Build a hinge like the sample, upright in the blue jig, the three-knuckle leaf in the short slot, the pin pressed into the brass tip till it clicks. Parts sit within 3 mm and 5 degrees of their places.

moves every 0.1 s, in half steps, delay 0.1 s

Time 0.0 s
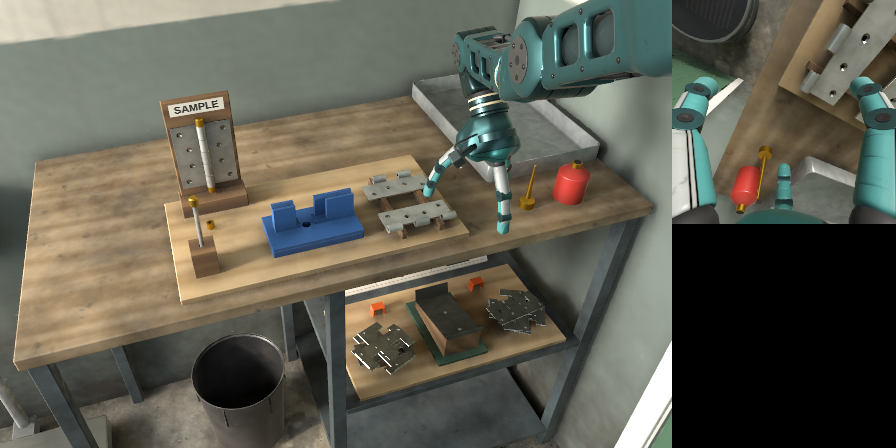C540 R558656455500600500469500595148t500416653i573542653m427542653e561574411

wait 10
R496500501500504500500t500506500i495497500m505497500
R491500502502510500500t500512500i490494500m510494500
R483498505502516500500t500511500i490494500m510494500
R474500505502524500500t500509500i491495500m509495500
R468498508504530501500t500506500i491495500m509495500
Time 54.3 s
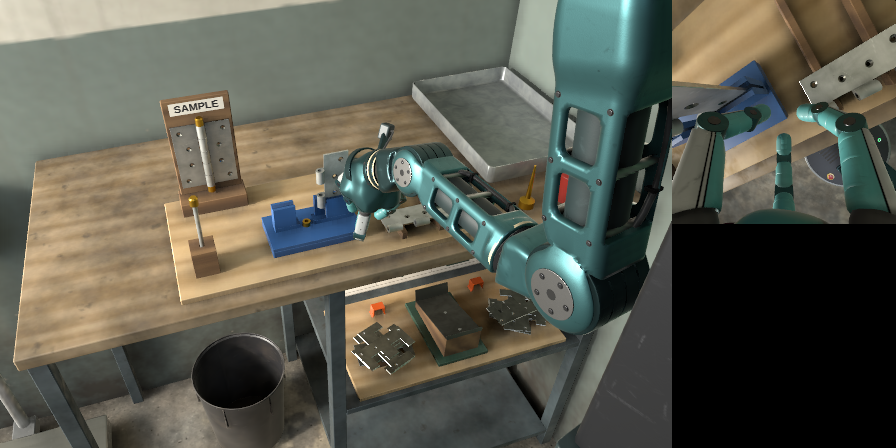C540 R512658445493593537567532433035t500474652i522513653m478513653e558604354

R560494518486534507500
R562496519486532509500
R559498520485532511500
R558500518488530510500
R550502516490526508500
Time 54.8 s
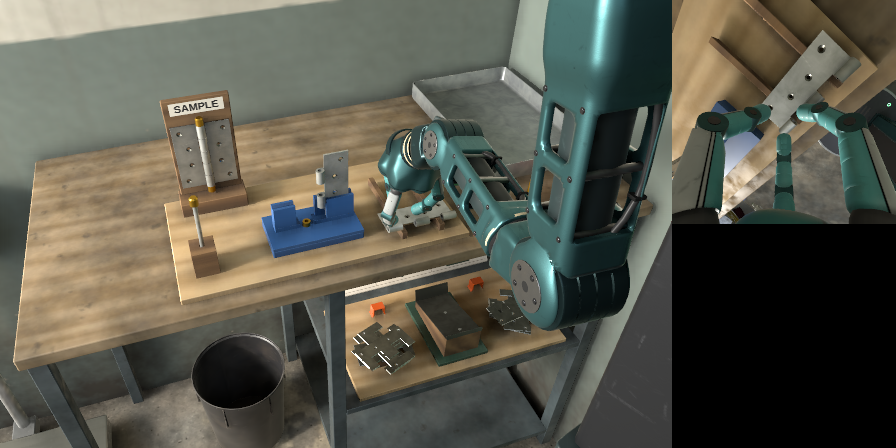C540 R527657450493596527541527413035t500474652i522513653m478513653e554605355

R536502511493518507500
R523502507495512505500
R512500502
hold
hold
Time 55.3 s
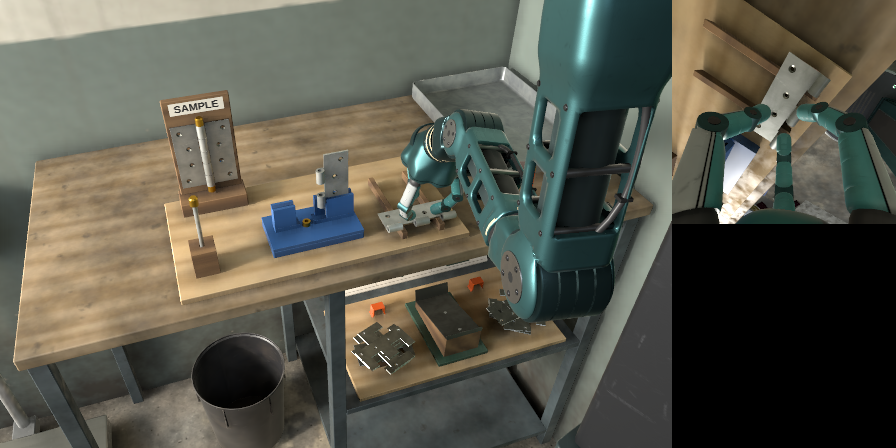C540 R533658451492597523532525408035t500474652i522513653m478513653e552605356

hold
R500504502
R502508502500502498500
R502514502
R502518502498502500500
R500520500
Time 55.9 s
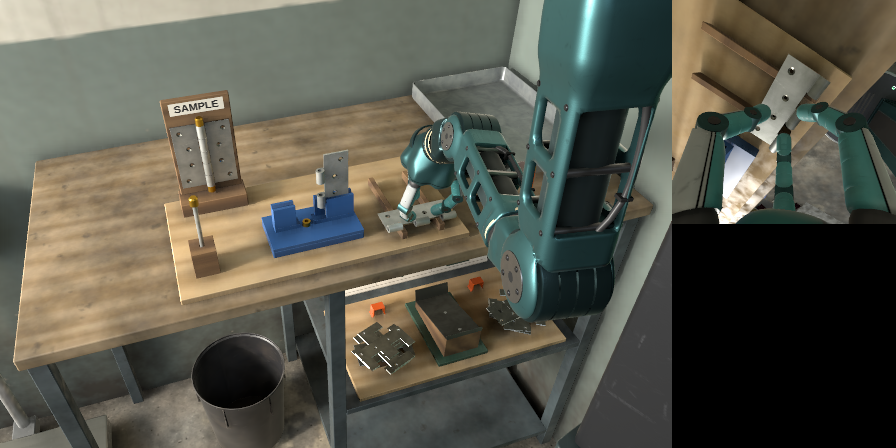C540 R533660452493597524531525408035t500474652i522513653m478513653e552605357

R500518500
R500516498
R500510500
R500506500
hold
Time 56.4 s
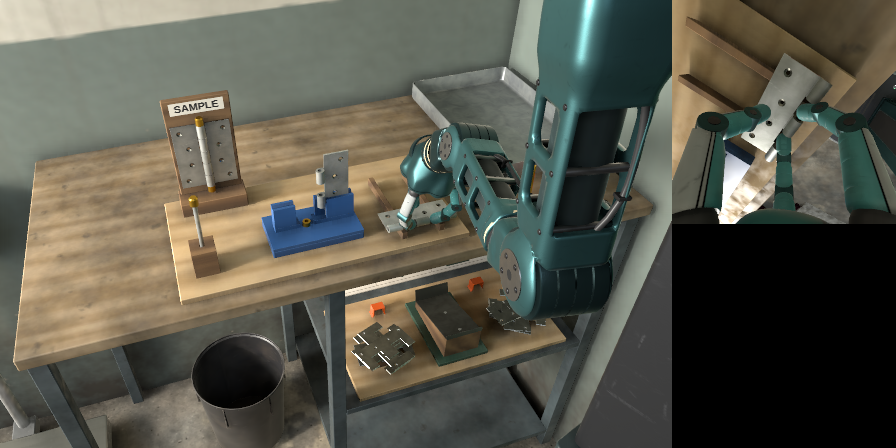C540 R533664452493597523531524408035t500474652i522513653m478513653e552605357

hold
Rt500503500i497498500m503498500
Rt500505500i495497500m505497500
Rt500505500
Rt500505500m504498500
Rt500503499i494496497m507496497
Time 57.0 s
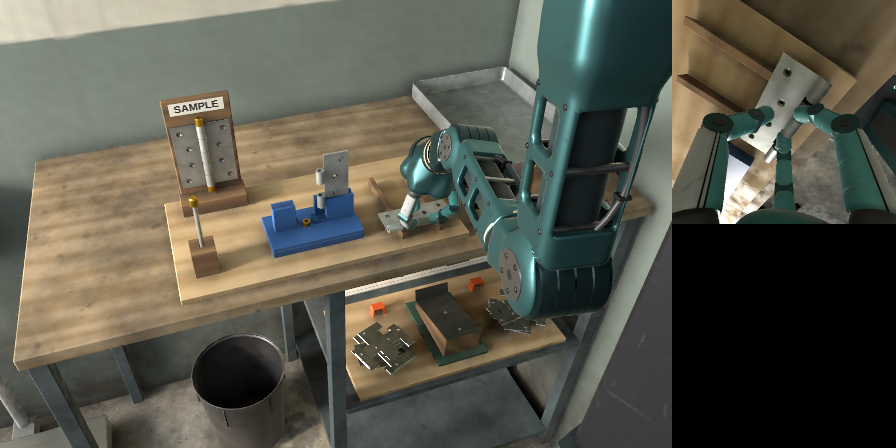C540 R533664452493597523531524408026t500480652i518511653m481511653e552605357

Rt500509495i486492492m515492492
Rt500501500i498499499m503498499
hold
Rt500496503i498499500
Rm504498499
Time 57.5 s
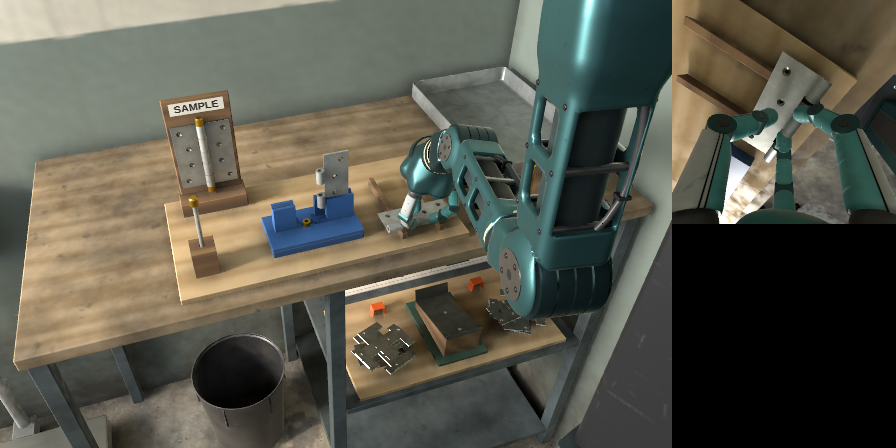C540 R533664452493597523531524408024t500482652i518510653m481511653e552605357

hold
Rt500503500i498499499m503498499
R500498500t500505500i499499499m502499499
R500496500t500505500
R498492502502498498500t500501499i496497498m505497498
R493486503507494497500t500505496i488493494m513493494
R484476507513490495500t500512493i480488489m521488488
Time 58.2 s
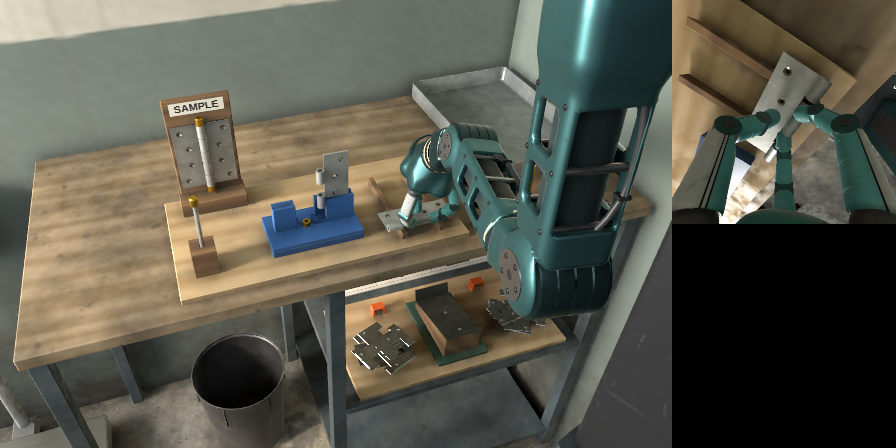C540 R533663452493597524532525409021t500486652i518511653m482510653e552605357

R478468510520486494500t500516491i474485484m526485484
R474460517524482491500t500511494
R474458519527478489500t500505497
R473454523529476488500t500501500
R473454523529478489500
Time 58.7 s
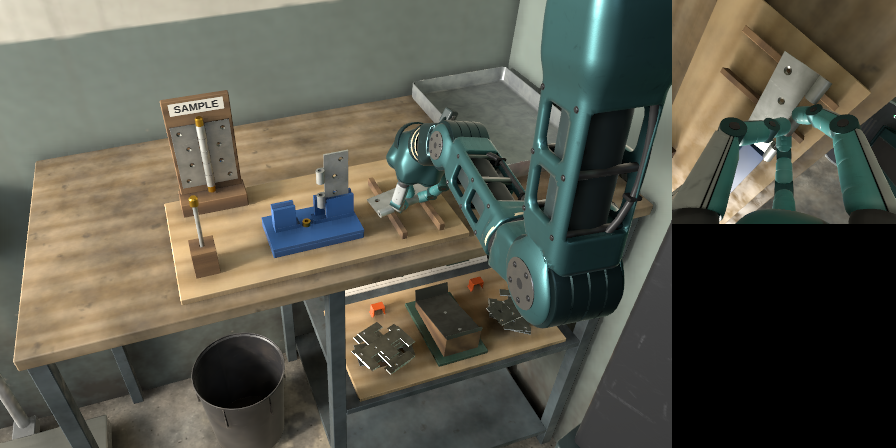C540 R527654456496591542548538421010t500499644i517510652m484509653e554604354

R472452525529478489500m525486484
R472452525529478488500m525486484
R471450525529478488500m525486484
R471450525529478488500i475487484m525487484
R467452520529476488500i475487484m525487484
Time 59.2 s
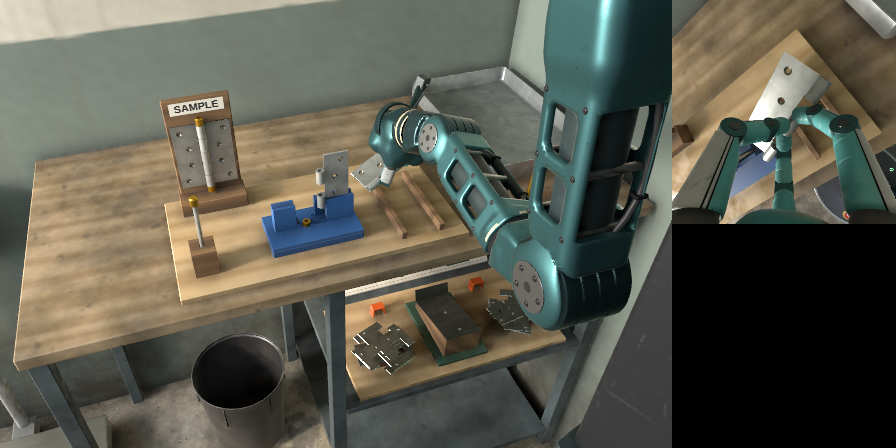C540 R519641463495578563566550444010t500499645i517510652m484509653e555604355

R466452518529478488500t500501500i475487484m525487484
R463452511529478488500i475487484m525487484
R460454508529478488500i475487484m525487484
R457458501531478488500i475487484m526487483
R454460497531478488500i475487484m526487484
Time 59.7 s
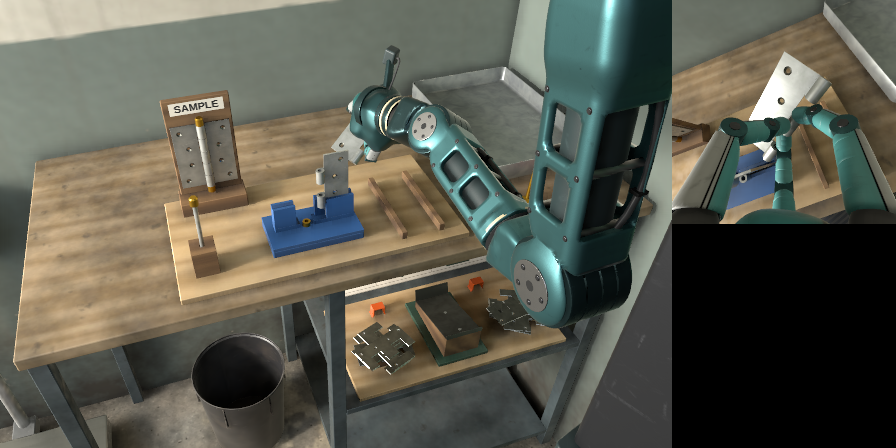C540 R510628467489560579581552472010t500499645i517510652m484509653e556605356

R453466489529478488500i474487484m526487484
R452470484529478488500i474488484m526487484
R451476478529476488500i474488484m526487484
R450484474529476486500t500500499i474488484m526487484
R451494468528476483500i474488484m526488484
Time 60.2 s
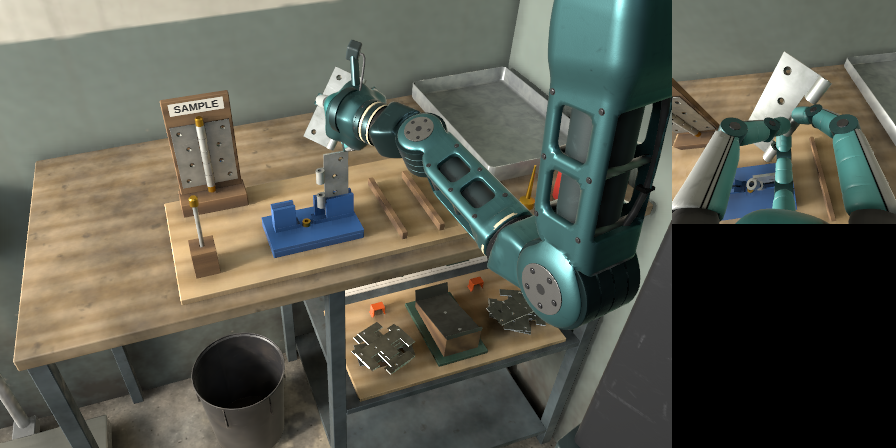C540 R497620464477540589589546502010t500499645i516509652m484509653e558604355

R454502464528478483500i474488484m526488483
R459510463526478483500t500500501i474488484m526488484
R463518462526476483500i474488484m526488483
R469528463526476483500i474488484m526488484
R476534467528478483500i474489484m526488483
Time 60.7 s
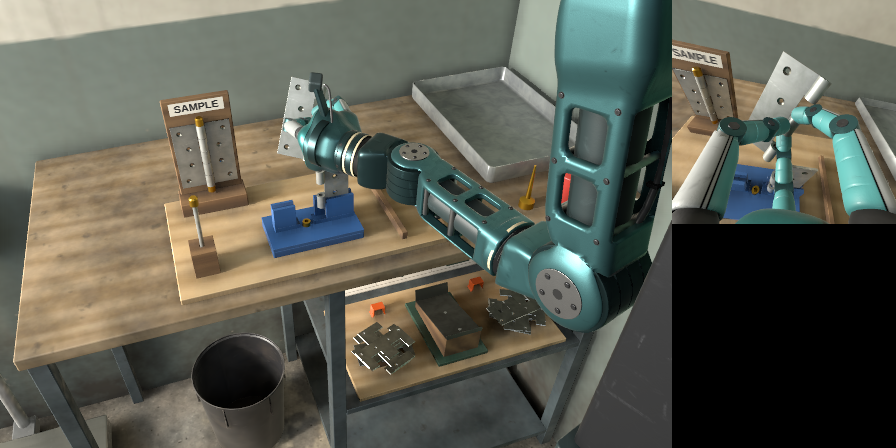C540 R485622454463523590591528530010t500498645i516509652m484509652e560604354

R484540470530480484500i474489484m527488483
R491544474530480484500i474489484m527488483
R498544479527482485500i474489484m527488483
R505538485525486489500i474489484m527488483
R508530491520490494500i474489484m527488483
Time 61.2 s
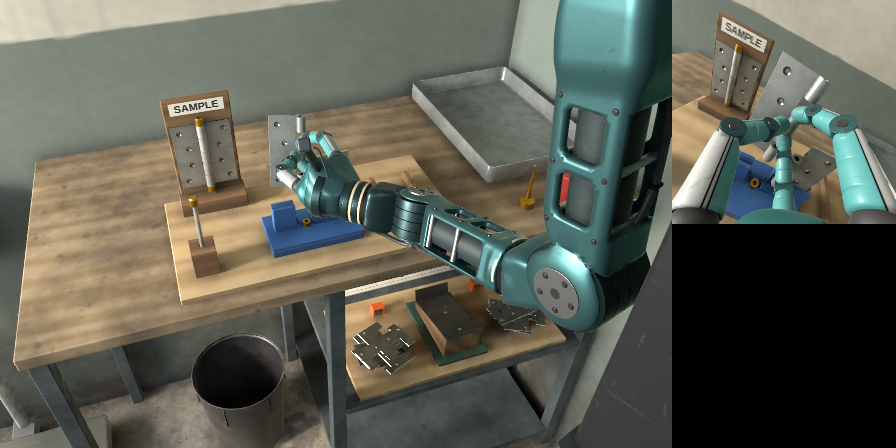C540 R482633447450506586587505550010t500498645i516509652m484509652e558604355

R505520495513494496500i473489484m527488483
R502508498i473489484m527488483
Ri473489484m527488483
Ri473489484m527489483
Ri473490484m527489483
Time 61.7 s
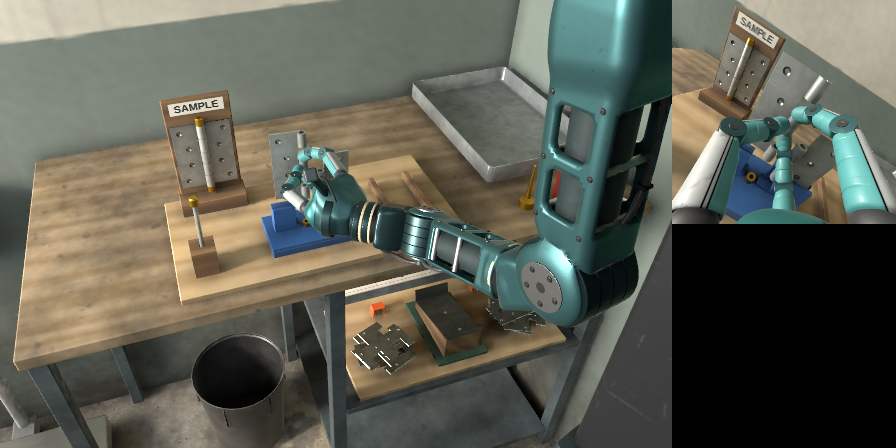C540 R483636446447501585585499553010t500498645i516509652m484510652e557605356

Ri473490483m527489483
R500500500500498500500i473490483m527489483
R500502498500496500500i473490484m527489483
R502502498500492500500t500499501i473490484m527489483
R502502498500490500500i473490484m527489483
R502504500500488500500i473490484m528489483
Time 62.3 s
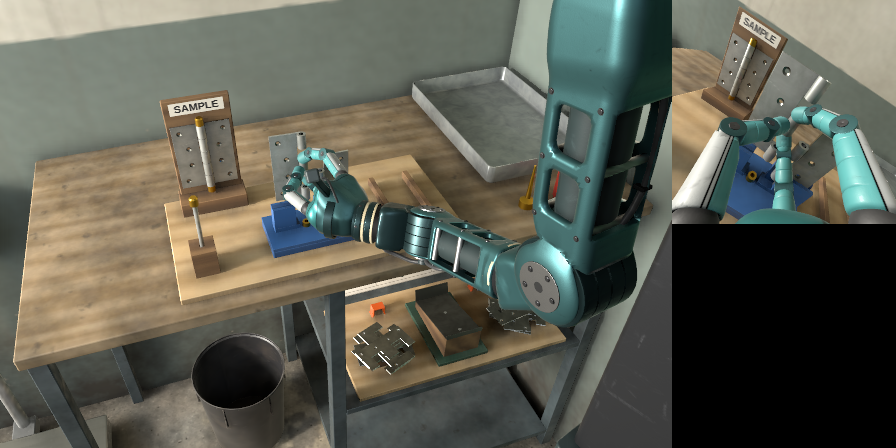C540 R483637446444501583583499556010t500498645i516509652m483510652e556605357

R502508498500488502500i473490484m528489483
R500510498i473490484m528489483
R500514500500496500500i473490484m528489483
R500518500i473490484m528489483
R502524500500500500500i473490484m528489483
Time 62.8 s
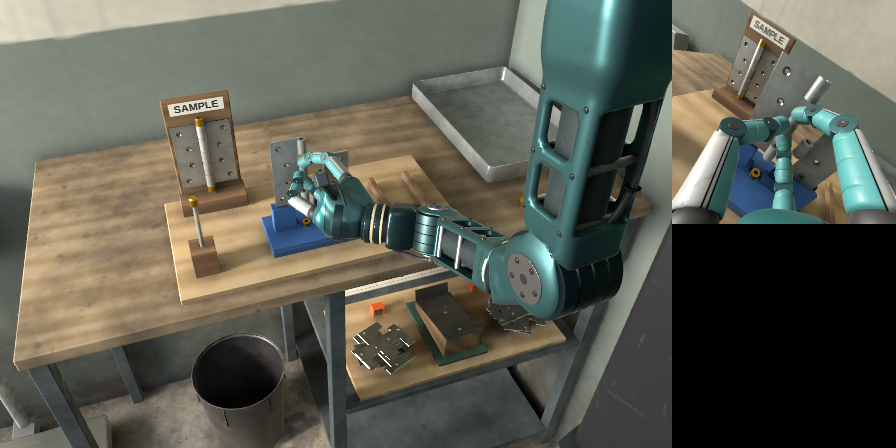C540 R483640446438501578578500562010t500498646i516509652m483510653e554605359

R500530500i473490484m528489483
R498532500i473490484m528489483
R498528500i473490484m528489483
R500522500t500499501i473490484m528489483
R500516498i473491484m528489483
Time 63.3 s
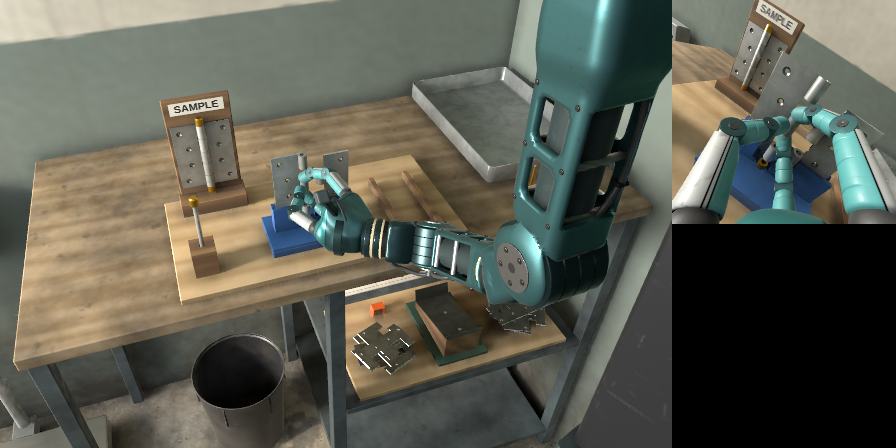C540 R483647446438501578578500562010t500498646i516509652m484510652e552606364

R500510498i473491484m528489483
Ri473491484m528489483
Ri473491484m528489483
Ri473491484m528489483
Ri473491484m528489483
Ri479492489m522491488
Ri492497497m508497497
Ri501500500m499500500
Rt500499500
Rt500498500i501501500m499501500
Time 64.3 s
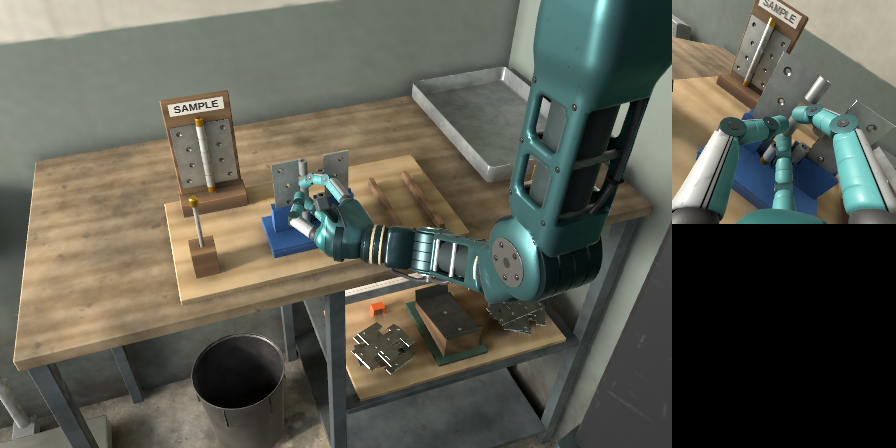C540 R483649445438501578578500562013t500497646i518510653m482511653e552606365

R500500500t500497500i501501499m499501499
Rt500491501i504503499m496502499
Rt500485504i507504499m494503499
Rt500484505i505503500
Rt500488504i502501500m499501500
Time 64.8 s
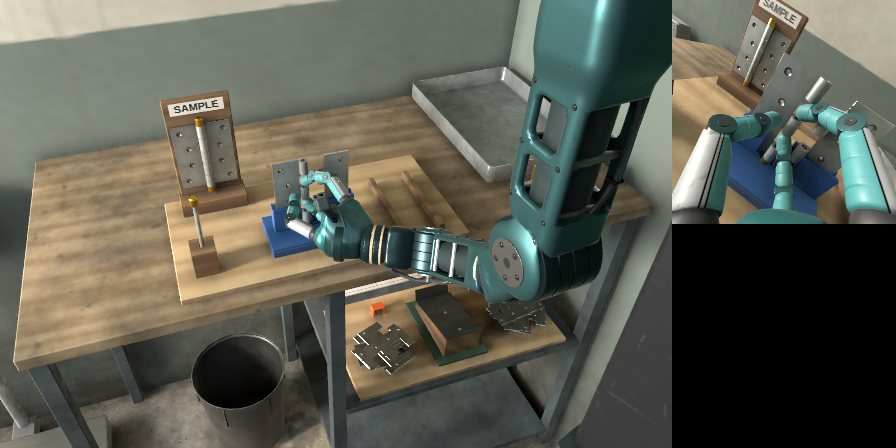C540 R483649445438501578578500562032t500482650i524514652m476514652e552606365

Rt500493502i499499500m501499500
R498500500t500496501
Ri499499501
hold
hold
hold
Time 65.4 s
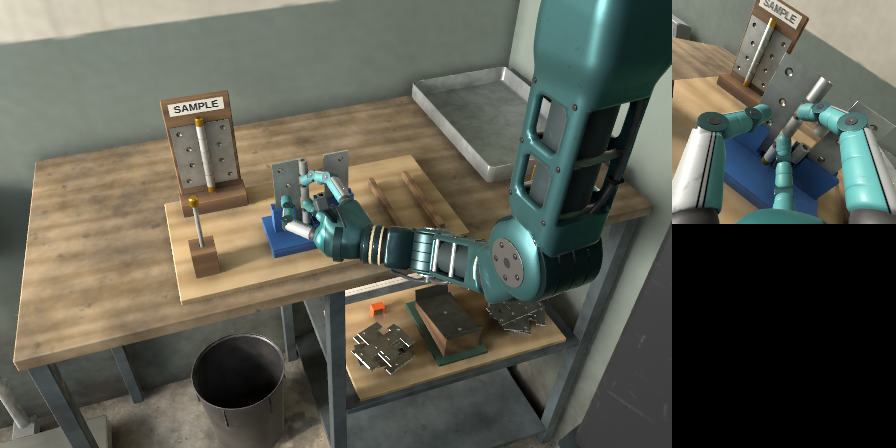C540 R483649445438501578578500562035t500475652i523513653m477513652e552606365

R503500495
R507500487
R514500480498500500500
R521500476495500497500
R529502477487500493500
R532504484480500490500
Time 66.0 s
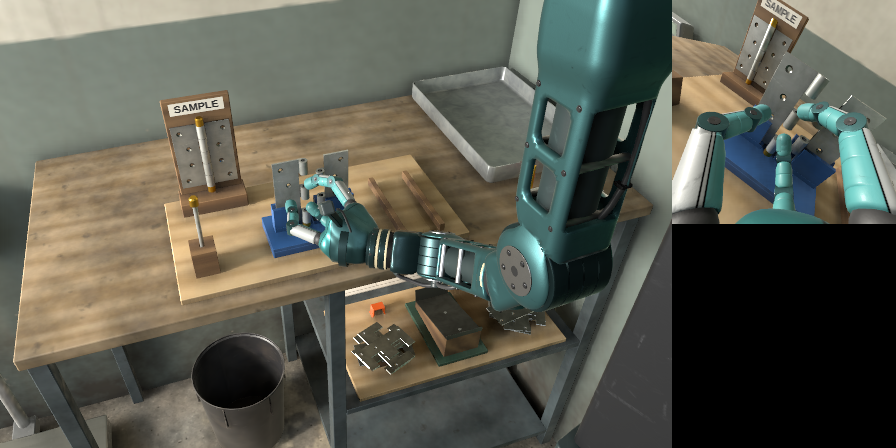C540 R486649441438504578578500562035t500475652i522513653m477513652e554605358

R531506496474502487500
R529508506469502483500
R528508514467502481500
R527508516465502481500
R527506516465504481500
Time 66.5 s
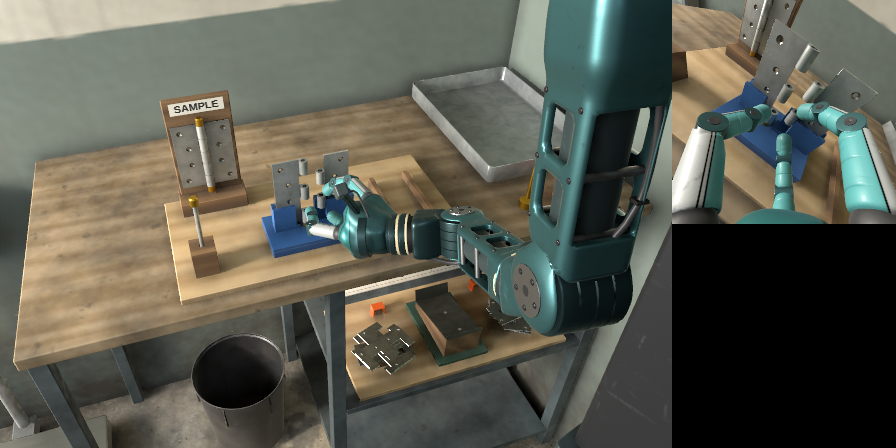C540 R494652441441532574579505561035t500475652i522513653m477513652e554604352

R527502516465504481500
R528498514467504481500
R528498514467504481500
R525498517467506481500
R520498520467506481500
